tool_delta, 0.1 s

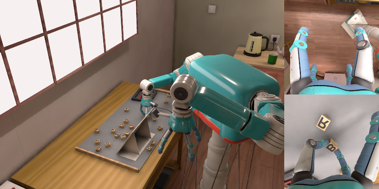R 15 997 1490, -1 100 -1, -100 0 8, 22, tips 0 -18 123, 96 0 108, 0 17 123, -96 0 108. L 115 581 681, 0 100 0, -39 0 92, 126, tips 0 73 123, 73 0 123, 0 -73 123, -73 0 123. Base. Camera 1043, -1 49 87, 100 2 0

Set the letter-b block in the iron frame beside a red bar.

R448497495498499505485t500505498i502500498m500491497r498500498 L499500500 B500500500
